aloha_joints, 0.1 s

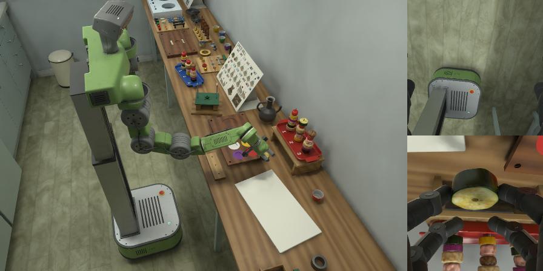R joints 16 1 61 51 43 -96 -85, 670 -305 992, 57 8 -82, -16 99 -1, 41, tips 18 -28 147, 18 29 146, -18 21 145, -18 -21 145. L joints 89 30 69 1 137 124 -126, 95 751 1008, 0 0 -100, 100 10 0, 126, tips 18 74 147, 18 -74 147, -18 -74 147, -18 74 147. Torso joints 744. Base. Camera 71 -1184 2141, 20 67 -71, 96 -29 0
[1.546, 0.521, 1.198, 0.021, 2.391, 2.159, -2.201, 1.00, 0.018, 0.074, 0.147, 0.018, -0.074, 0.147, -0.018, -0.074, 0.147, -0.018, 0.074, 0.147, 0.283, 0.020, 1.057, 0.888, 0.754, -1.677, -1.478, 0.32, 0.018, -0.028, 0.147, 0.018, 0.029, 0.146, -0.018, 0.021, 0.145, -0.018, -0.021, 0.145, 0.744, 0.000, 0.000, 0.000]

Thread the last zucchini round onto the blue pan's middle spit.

[1.546, 0.521, 1.200, 0.020, 2.391, 2.161, -2.202, 1.00, 0.018, 0.074, 0.147, 0.018, -0.074, 0.147, -0.018, -0.074, 0.147, -0.018, 0.074, 0.147, 0.168, -0.085, 1.185, 0.956, 0.739, -1.778, -1.306, 0.20, 0.018, -0.023, 0.146, 0.018, 0.021, 0.145, -0.018, 0.020, 0.145, -0.018, -0.021, 0.145, 0.744, 0.000, 0.000, 0.000]
